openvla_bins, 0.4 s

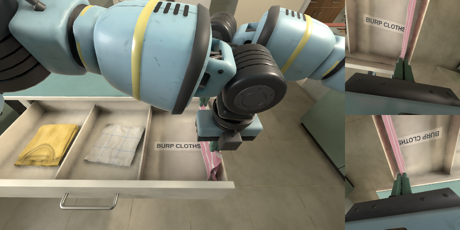R 102 -43 464, 3 62 78, -100 3 2, 2. L 108 79 354, 3 61 79, 100 -2 -3, 2. Base. Head 0 48. Camera 1148, 0 -67 -74

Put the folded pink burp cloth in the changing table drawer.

116 142 144 127 137 121 0 115 141 144 128 135 121 0 128 128 128 128 128
